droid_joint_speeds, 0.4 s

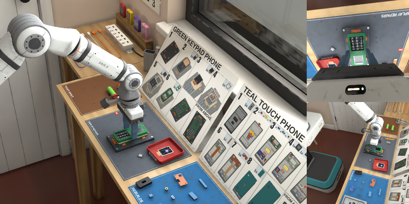R joints 0 48 86 0 47 1, 674 0 39, -1 0 -100, 1 100 0, 49. Torso joints 483. Camera 126 -1155 1133, 39 70 -60, 88 -48 1

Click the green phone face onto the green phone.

[0.00, 0.03, -0.01, 0.00, -0.03, 0.00, 0.63, 0.000]
